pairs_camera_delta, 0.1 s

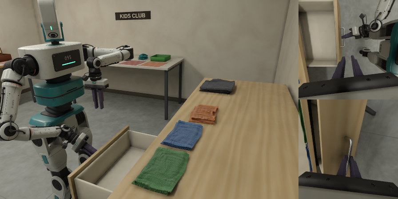R -293 340 1233, 79 61 9, -55 64 53, 12. L -295 41 1230, 3 93 36, -95 -8 28, 24. Base. Camera 1436, -3 -93 -36

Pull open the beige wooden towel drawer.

R: position x=-11 y=-1 z=+5 rotation rx=+1.4 ry=-0.8 rz=+2.0 grip=-12 | L: position x=-1 y=+0 z=+0 | base forward=+0 left=+0 turn_left=+0.0
